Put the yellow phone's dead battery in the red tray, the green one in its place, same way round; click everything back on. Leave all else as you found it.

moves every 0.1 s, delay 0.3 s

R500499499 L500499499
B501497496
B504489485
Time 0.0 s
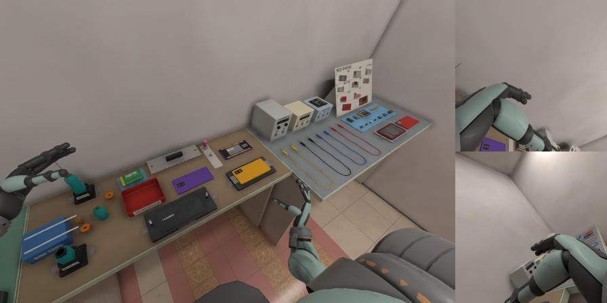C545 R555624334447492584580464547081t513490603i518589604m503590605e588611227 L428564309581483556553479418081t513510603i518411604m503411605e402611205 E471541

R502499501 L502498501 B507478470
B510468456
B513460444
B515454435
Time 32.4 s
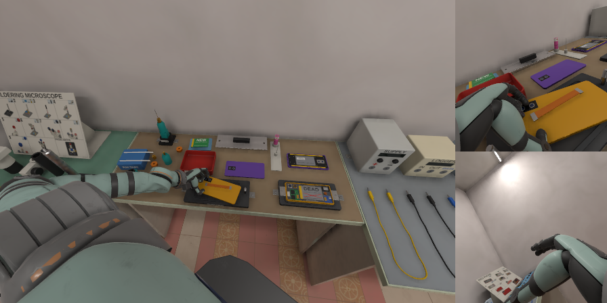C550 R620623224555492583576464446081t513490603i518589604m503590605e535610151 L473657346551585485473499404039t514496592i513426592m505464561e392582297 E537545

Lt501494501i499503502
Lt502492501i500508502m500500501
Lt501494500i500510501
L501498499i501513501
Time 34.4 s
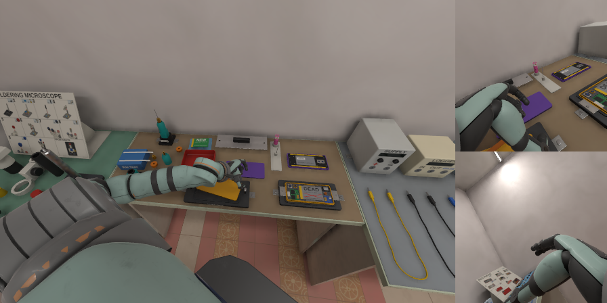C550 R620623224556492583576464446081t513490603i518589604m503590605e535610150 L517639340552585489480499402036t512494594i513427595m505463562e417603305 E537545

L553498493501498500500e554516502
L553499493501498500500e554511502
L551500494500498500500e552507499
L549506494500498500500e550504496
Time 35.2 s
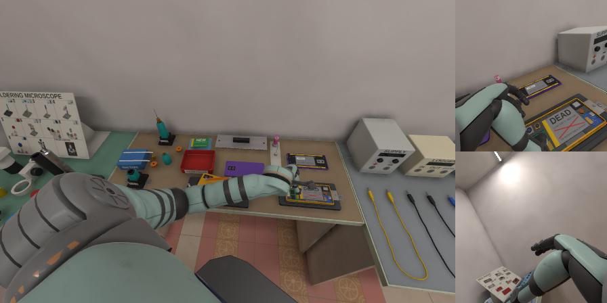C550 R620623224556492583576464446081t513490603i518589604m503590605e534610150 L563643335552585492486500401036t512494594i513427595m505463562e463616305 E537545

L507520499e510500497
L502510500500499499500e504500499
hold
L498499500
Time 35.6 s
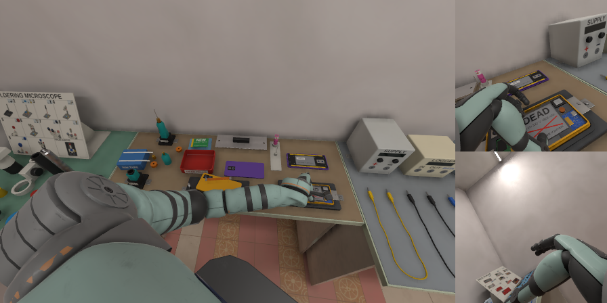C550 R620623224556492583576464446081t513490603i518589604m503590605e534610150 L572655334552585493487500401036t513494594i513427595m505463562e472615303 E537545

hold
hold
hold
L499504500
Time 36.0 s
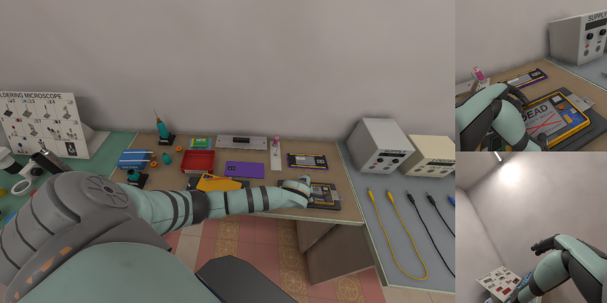C550 R620623224555492583576464446081t513490603i518589604m503590605e534610150 L572655334553585494488500401036t512494594i513427595m505463562e472615303 E537545

L499508500500501500500
L499507500
L499507500
hold
Li499498500
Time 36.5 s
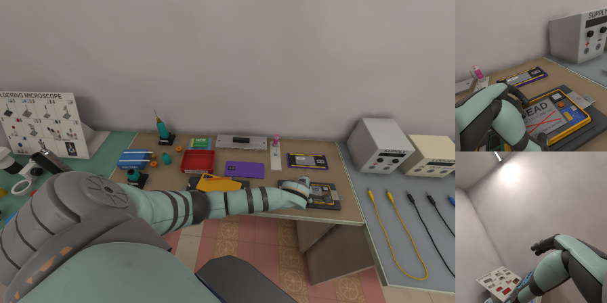C550 R620623224555492583576464446081t513490603i518589604m503590605e534610150 L572657334553585493487500401036t514494594i513428595m505463562e472615303 E537545

Lt497501501
Li498498501
Lt497499499i499502497
Lt498496497i499504497
Lt498495497i500504497
Lt497494499i500504499
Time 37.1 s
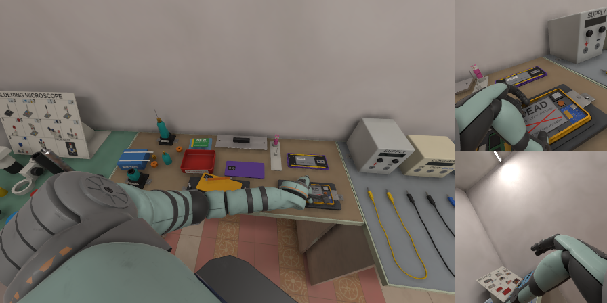C550 R620623224555492583576464446081t513490603i518589604m503590605e535610150 L572658334553584493487500401035t515494594i513428595m505463562e472615304 E537545

L499502500t498499500i500501500
Lt498496500i500504500m500500499
Lt498493500i501508499m500500497
Lt498492499i501509498
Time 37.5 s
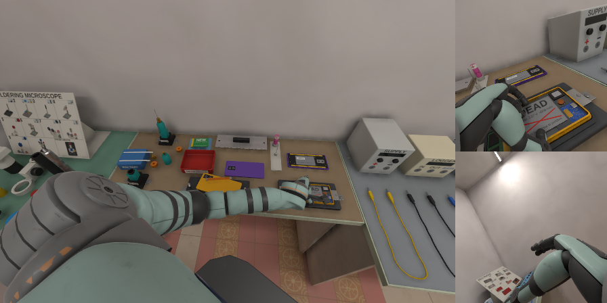C550 R620623224555492583576464446081t513490603i518589604m503590605e535610150 L572658334553585493487500401032t515491591i513430592m505463562e472615303 E537545

Lm500500497
Lm500500497
Lt498492499
hold
Lm500500497
L500500501
L500498501
L500495500m500499498
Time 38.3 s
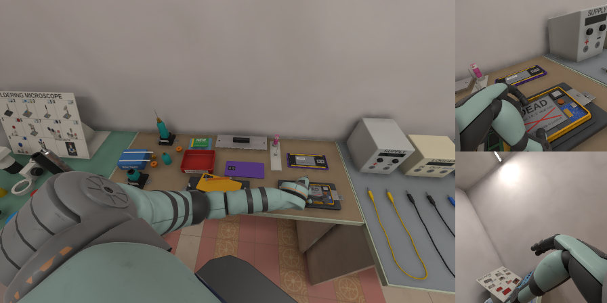C550 R620623224555492583576464446081t513490603i518589604m503590605e535610150 L572658334553585493487500401031t515490591i513430592m505463556e472615303 E537545

L499491500
L499487500
L499486500
L499490500
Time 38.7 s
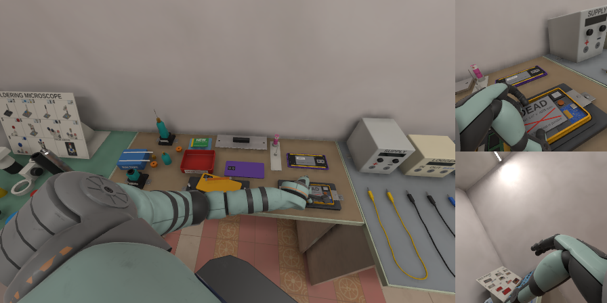C550 R620623224555492583576464446081t513490603i518589604m503590605e534610150 L572657334553585493487500401032t514491592i513430592m505462553e471615303 E537545

hold
hold
L499498499
hold
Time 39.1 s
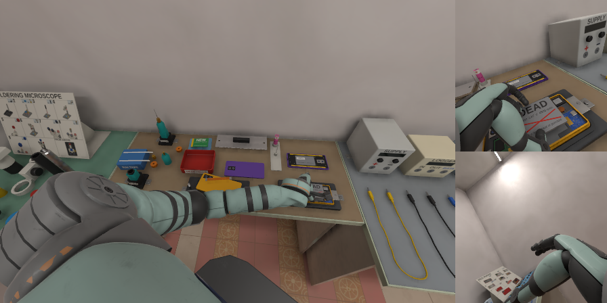C550 R620623224555492583576464446081t513490603i518589604m503590605e534610150 L572653334553585493487500401032t514491592i513430592m505462553e471615303 E537545

L499497500
L497491501
L493482502500499500500e495499504
L487473504e490499505
L480468506500498500500e486500504
L470469510499497500500t501492498
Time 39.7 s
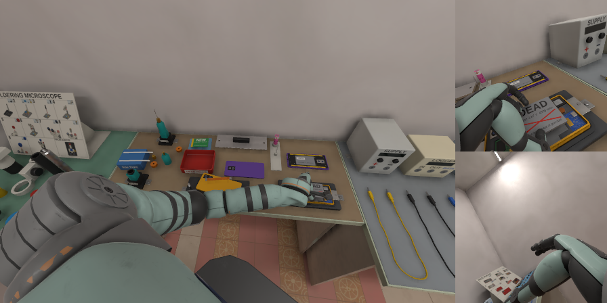C550 R620623224555492583576464446081t513490603i518589604m503590605e534610150 L571651334553585493487500401032t514491592i513430592m505462553e470615304 E537545

L461474514
L454484516500498500500
L451493518500497500500e457498504
L450497518500497500500e455494505
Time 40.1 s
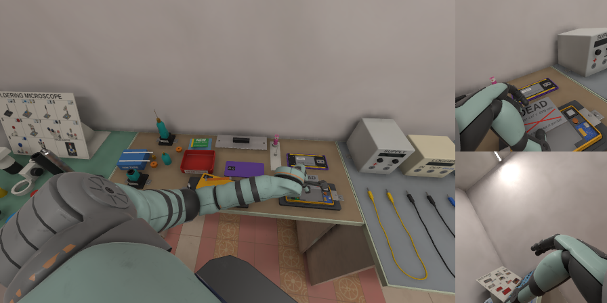C550 R620623224555492583576464446081t513490603i518589604m503590605e534610150 L560639338553585494491499400032t514490592i513430592m505462553e460616305 E537545

L450499518500497500500e455492503
L450499518e455489500
L451499518500498500500e456486499
L451499517500497500500e457483499
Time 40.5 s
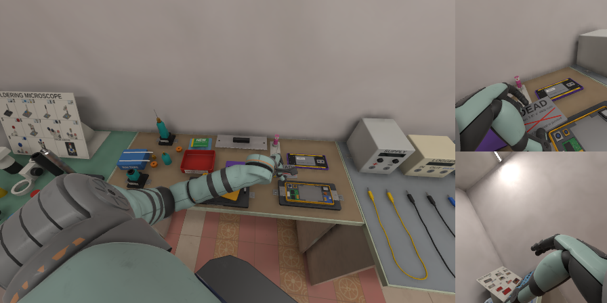C550 R620623224555492583576464446081t513490603i518589604m503590605e535610150 L540636346553585496494499400032t515490592i513430592m505462553e441613307 E537545

L451499517499497500500
L451498518499498500500
L451499518500498500500
L451499517500497500500
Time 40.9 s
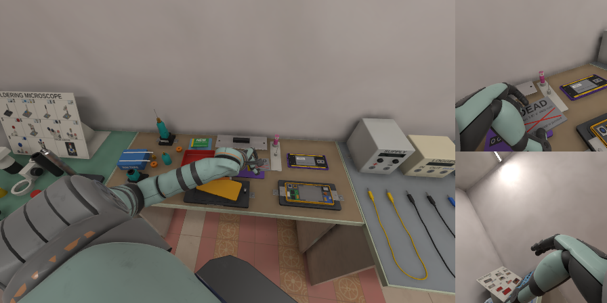C550 R620623224555492583576464446081t513490603i518589604m503590605e535610150 L518636354554584498498499400032t515490592i513430592m505462553e422606306 E537545

L451499517500497500500e466471495
L452499518500497501500
L452498518
L452498517500498500500
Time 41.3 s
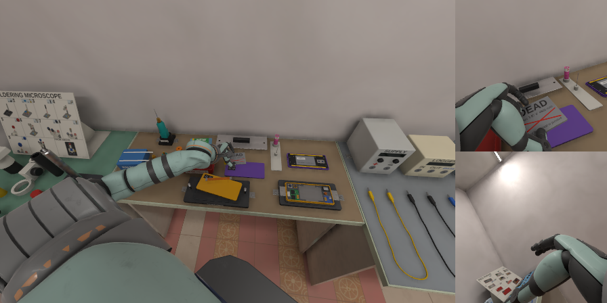C550 R620623224555492583576464446081t513490603i518589604m503590605e535610150 L496636362554584499501498400032t515490592i513430592m505462553e405595303 E537545

L452500517500497500500
L458506515500497500500
L468511512500497500500
L482516506500497500500
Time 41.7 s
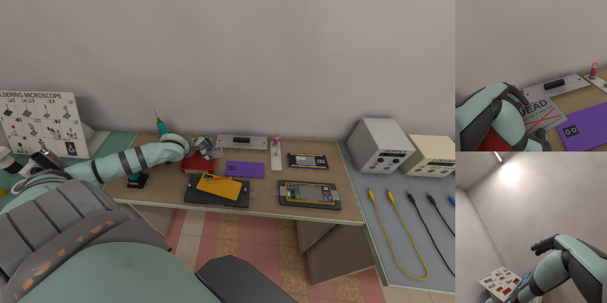C550 R620623224555492583576464446081t513490603i518589604m503590605e535610150 L475635370554584501505498400032t515490592i513430592m505462553e394581301 E537545

L493517502
L499510500
L501502499500499501500
hold
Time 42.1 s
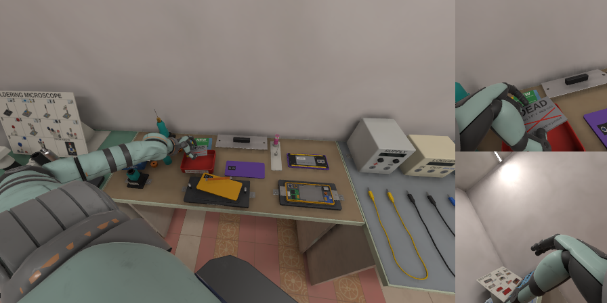C550 R620622224555492583576464446081t513490603i518589604m503590605e535610150 L463642374554584502509497400032t515490592i513430592m505462553e393581299 E537545

hold
hold
hold
L501498500
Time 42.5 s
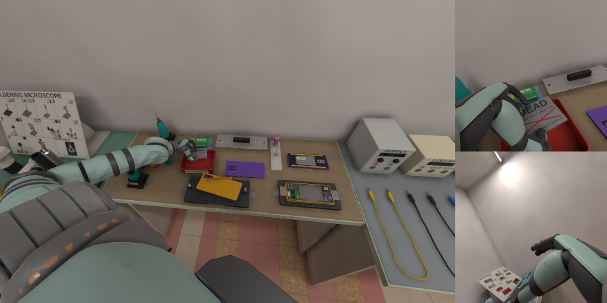C550 R620623224555492583576464446081t513490603i518589604m503590605e535610150 L463644374554584503510497400032t515490592i513430592m505462553e394582299 E537545

hold
L501498499
L501498499
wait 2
L501505501
L500513502
L500520503
L499525504
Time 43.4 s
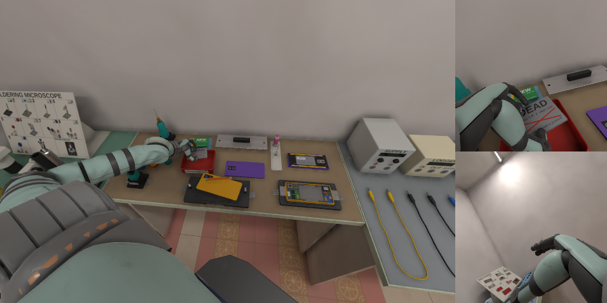C550 R620623224555492583576464446081t513490603i518589604m503590605e535610150 L463645374554584503510497401032t515490592i513430592m505462553e394583299 E537545

L499524504
L500520502500499500500
L500513501
L500507500
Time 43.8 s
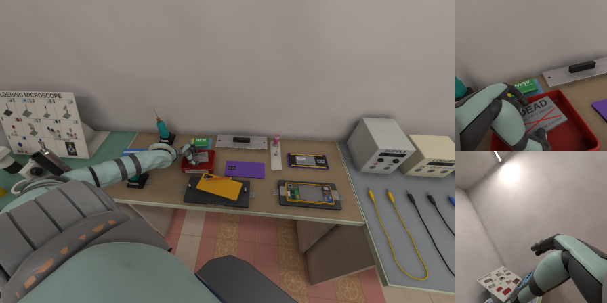C550 R620623224555492583576464446081t513490603i518589604m503590605e535610150 L463655376554584503509497400032t515490592i513430592m505462553e398589299 E537545

L500504500
L500504500
hold
L501501500
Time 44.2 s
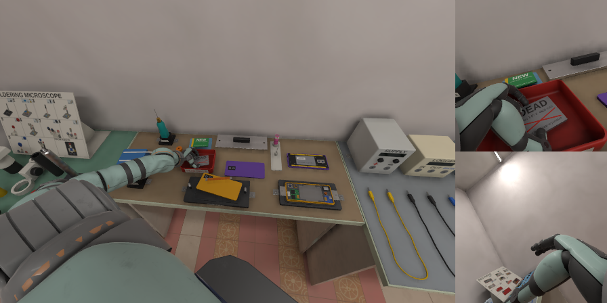C550 R620623224555492583576464446081t513490603i518589604m503590605e535610150 L462660377554584503510497401031t516490592i513430592m505462553e400592299 E537545

Lt497493498i501509499
hold
Lt498495498i501507499
Lt500498500i500503500
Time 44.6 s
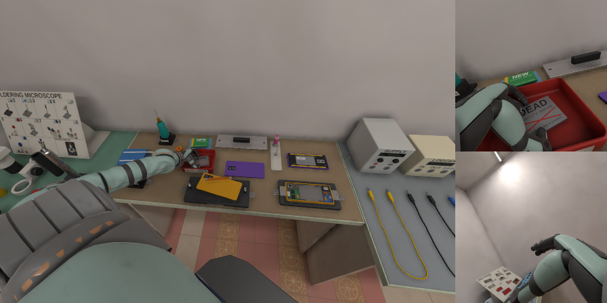C550 R620623224555492583576464446081t513490603i518589604m503590605e535610150 L462661377554584504511498401031t516490592i513430592m505462553e401592299 E537545

Lt501501500i500500501
Lt500502500i500499502
Lt500503500i500497503
Lt500504501i500497503
Li500497502
Lt500504501i500497502
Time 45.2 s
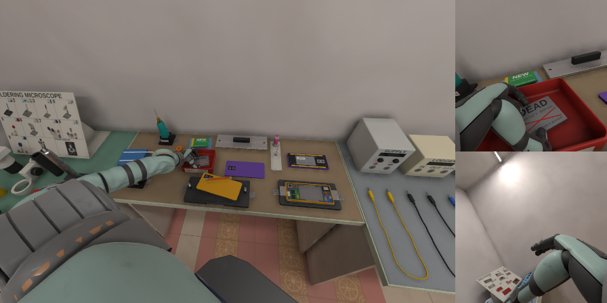C550 R620623224555492583576464446081t513490603i518589604m503590605e535610150 L462661377554584504511498401032t516490592i513428594m505462553e401593299 E537545

Lt499504501i500497502
L501498499t499505500i500497502
L501496499t499505500
L501491500i499497501
L501485500t500504500e494488504
L501478499
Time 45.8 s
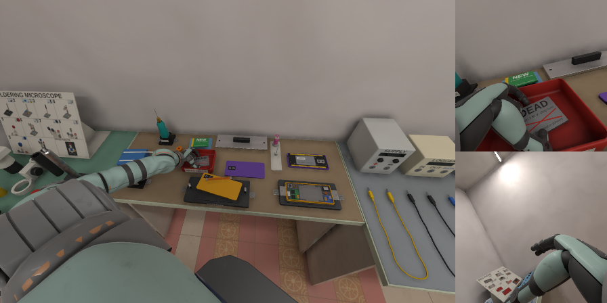C550 R620623224555492583576464446081t513490603i518589604m503590605e535610150 L462660377554584504511498401035t515492594i513427597m505462553e400592299 E537545

L500472499
L500470502500501500500t499500501i500501499m500501502
L500468508t498498500i500503497m500501505
L500467519501503500500m500501506
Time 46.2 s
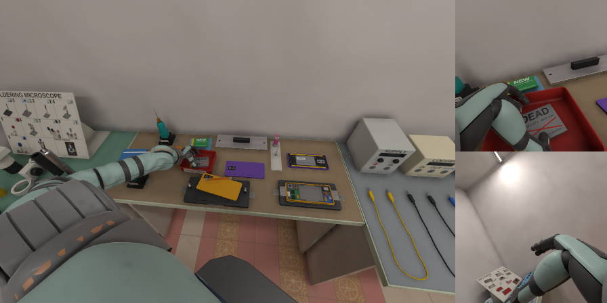C550 R620623224555492583576464446081t513490603i518589604m503590605e535610150 L462653377554584503511497401040t515496594i512425597m505462553e397586300 E537545

L500469530501505500500m500501506
L501483539500506500500t499499500m500500504
L499499545501506501500m500500503
L497514540502505501500
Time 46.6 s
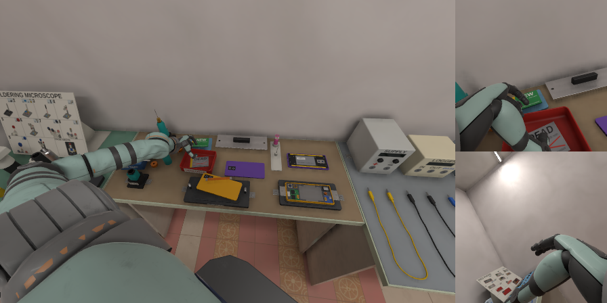C550 R620623224555492583576464446081t513490603i518589604m503590605e535610150 L462640383554584502507498400036t514494594i512428594m505464558e396574309 E537545

L498524529502503501500
L499525516501502501500
L500520506
L500511501
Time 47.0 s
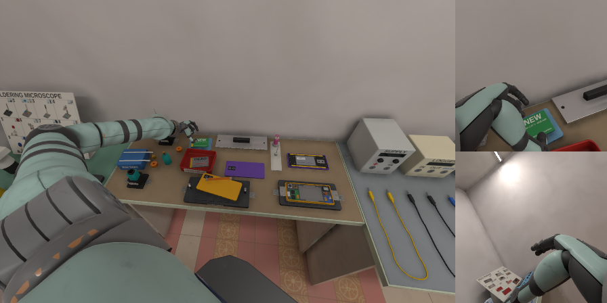C550 R620623223555492583576464446081t513490603i518589604m503590605e535610149 L461642400553585499499500400035t513494594i512428594m505464562e407571322 E537545

hold
hold
hold
hold
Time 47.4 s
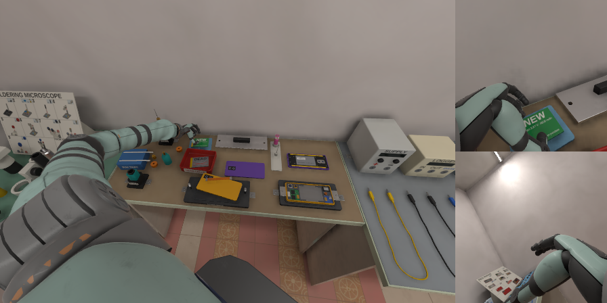C550 R620623224555492583576464446081t513490603i518589604m503590605e535610150 L461650403553585499497500400035t513494594i512428594m505464562e411579322 E537545

L500507500t500502502i500499502
L499515502
L499517502
L499514501
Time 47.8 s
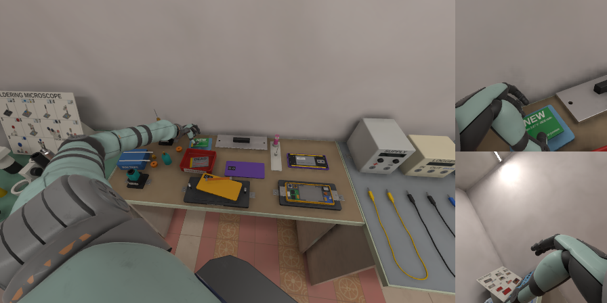C550 R620623224555492583576464446081t513490603i518589604m503590605e535610150 L461650403553585499498500400036t513494594i512427594m505464562e411580321 E537545

L499510500500500500500
L500505499
L501502499
hold
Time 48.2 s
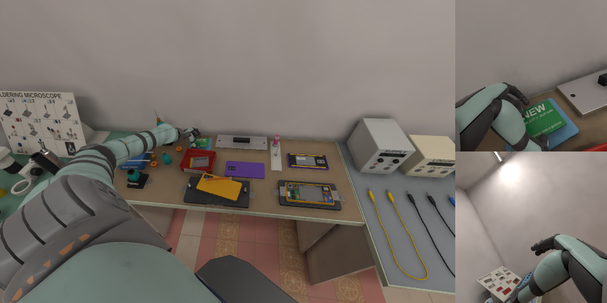C550 R620623223555492583576464446081t513490603i518589604m503590605e535610150 L461658404553585498497500400038t513495596i512426596m505464562e416588320 E537545

hold
hold
L500497499t500496495i500505495
L500496499t500495495
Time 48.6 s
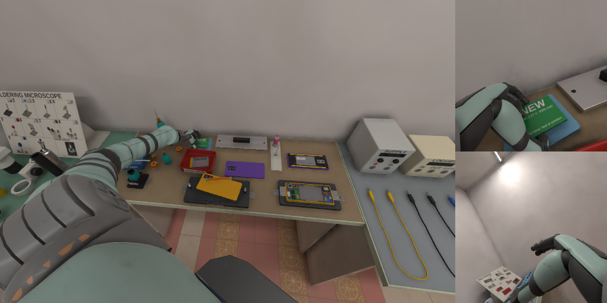C550 R620623224555492583576464446081t513490603i518589604m503590605e535610150 L461659404553585498498500400038t513495596i512426596m505464562e417589320 E537545

Li501504496
Lt500499503i501501502
Lt500498503i500502502m500500498
Li500502502m500500497
Lt500496498i500504497
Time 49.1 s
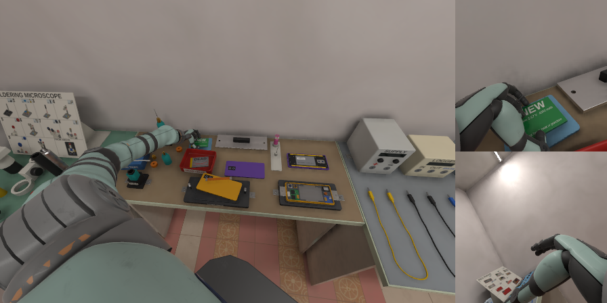C550 R620623224555492583576464446081t513490603i518589604m503590605e535610150 L461659404553585498497500400032t513491591i513431592m505464562e416588320 E537545

Lm500500498
L501498500t500496498m500500498
L501495500t500495499i501505499m500500498
L500493499t500493499i501506499m500500498
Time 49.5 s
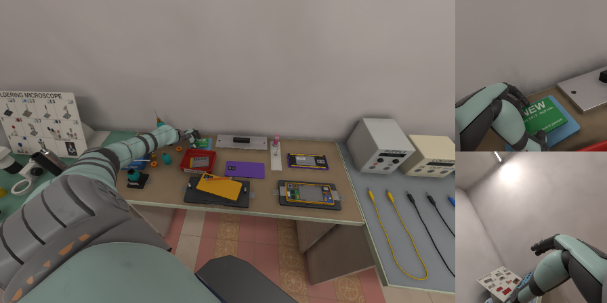C550 R620623224555492583576464446081t513490603i518589604m503590605e535610150 L461658404553585498497500400031t513491593i513431593m505464559e416588320 E537545

L500490498i501507499m500500498
L501487499t500492498m500500498
L500486499t500491498i501508498m500500498
L500490499
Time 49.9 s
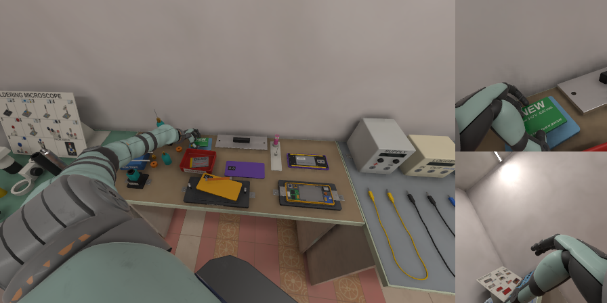C550 R620623223555492583576464446081t513490603i518589604m503590605e535610150 L461657404553585498498500400032t513491592i513431592m505464557e415586320 E537545

hold
Li501509498m500499498
hold
L501497499
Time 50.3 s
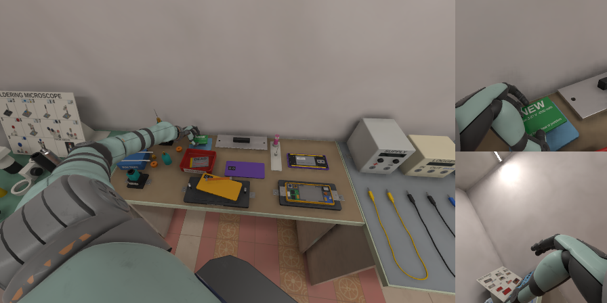C550 R620623224555492583576464446081t513490603i518589604m503590605e535610150 L461653404553585499498500400031t513491592i513431592m505464555e413583321 E537545

L501490499
L501480498
L505469496
L511463493500501500500
L523468484
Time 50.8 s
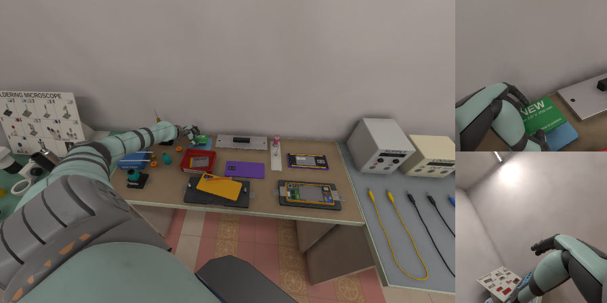C550 R620623223555492583576464446081t513490603i518589604m503590605e535610150 L461651404553585498498500400032t513491592i513431592m505463553e411580321 E537545

L536477476500502500500
L543487471
L545494470
L545497471500501499500
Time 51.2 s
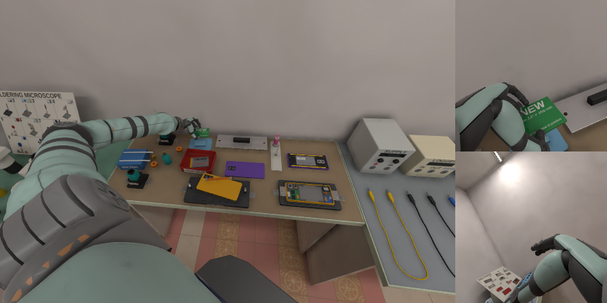C550 R620623223555492583576464446081t513490603i518589604m503590605e535610150 L468638400553585498496500400032t513491592i513431592m505463553e407567323 E537545

L544497472
L544497472
L545498471500501500500
L545498471500502500500
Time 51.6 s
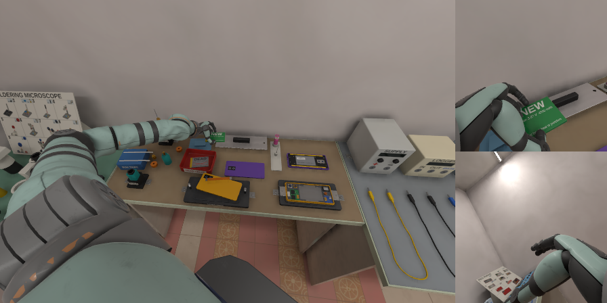C550 R620623224555492583576464446081t513490603i518589604m503590605e535610150 L487636387553585497495500400032t513491592i513431592m505463553e409578320 E537545

L545498471499502499500e523523501
L545498471e526522502
L544498471500502500500
L544498471
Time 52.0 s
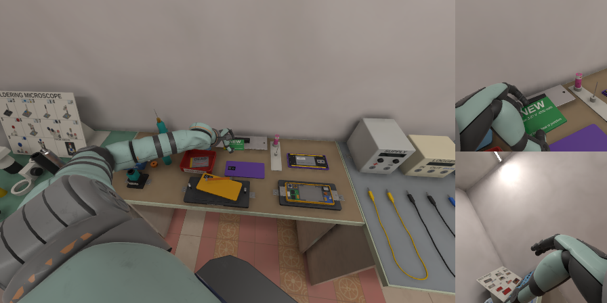C550 R620623224555492583576464446081t513490603i518589604m503590605e535610150 L507636375553585496493500400032t513491592i513431592m505463553e418590320 E537545

L544499471500501500500
L544499471500501500500
L544498471500501500500e538517496
L544498471500502500500e540514496
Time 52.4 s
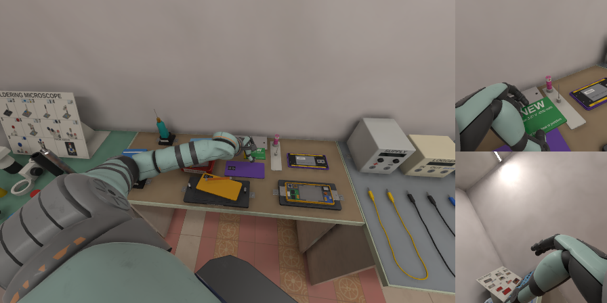C550 R620623224555492583576464446081t513490603i518589604m503590605e535610150 L526636362553585495492499400032t513491592i513431592m505463553e432600319 E537545

L544498471e541513494
L543499471e541511491
L542502472500501500500e541509489
L540512474e538507488
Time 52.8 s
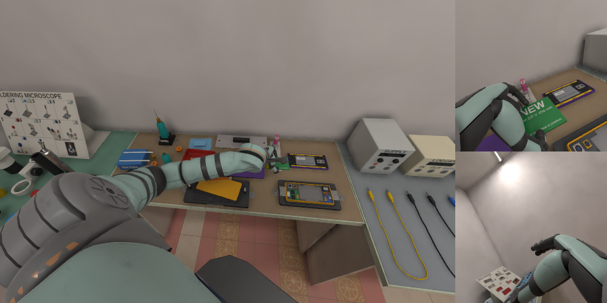C550 R620623224556492583576464446081t513490603i518589604m503590605e534610150 L546636350553585494490499401032t513491592i513431592m505463553e449608317 E537545

L536522476500502499500e533506487
L527529482e524505488
L517533488e517504491
L509528493
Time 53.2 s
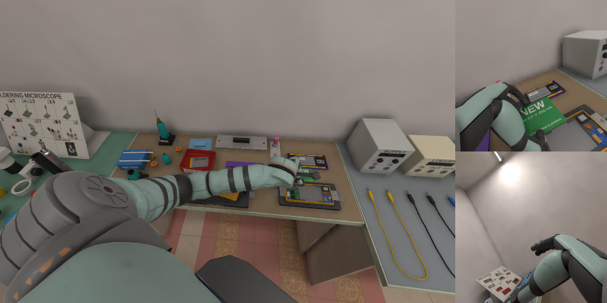C550 R620623224556492583576464446081t513490603i518589604m503590605e534610150 L564640338552585493488499401032t513491592i513431592m505463553e466611312 E537545

L505520496
L501510498
hold
hold
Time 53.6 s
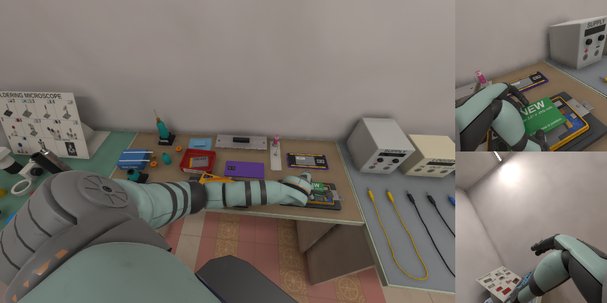C550 R620623224555492583576464446081t513490603i518589604m503590605e534610150 L572653333553585493487499401032t513491592i513431592m505463553e471612308 E537545

L499498500
hold
hold
L498498500
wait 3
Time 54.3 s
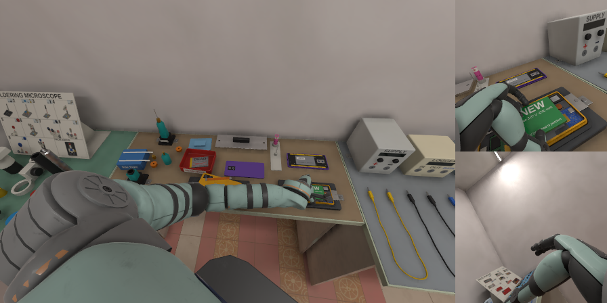C550 R620623224555492583576464446081t513490603i518589604m503590605e534610150 L572655333553585493487499401032t513491592i513431592m505463553e471612308 E537545

L499503500500501501500
L499507501
L499506501
L499504500
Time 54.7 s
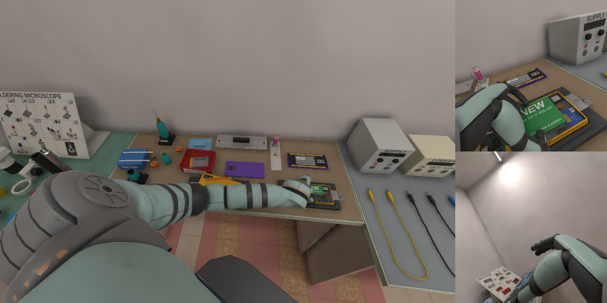C550 R620623224555492583576464446081t513490603i518589604m503590605e534610150 L572656333552585492487499401032t513491592i513431592m505463553e471612308 E537545

hold
hold
hold
Lt499496499i500505499
